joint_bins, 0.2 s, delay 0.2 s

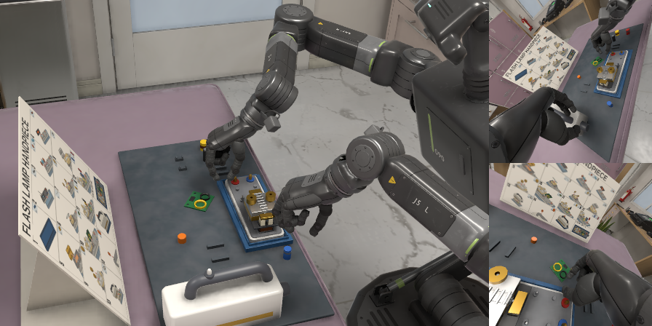R joints 116 55 -96 121 55 -76 88, 568 -206 73, 7 11 -99, 97 -25 4, 6, tips 15 32 124, 16 63 125, 6 44 75, -10 40 66, -21 39 60. L joints 126 48 -86 115 90 -68 30, 522 108 180, 0 1 -100, -76 65 1, 25, tips 15 -27 124, 24 -67 125, 6 -67 125, -10 -40 66, -22 -39 59. Torso joints 93. Camera 922 867 950, -28 -75 -60, -94 33 3

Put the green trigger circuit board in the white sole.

128 128 128 128 128 128 128 23 128 127 129 128 130 129 128 128 128 128 128 128 128 128 128 128 128 128 128 128 128 128 66 128 128 128 128 128 128 128 128 128 128 128 128 128 128 128 128
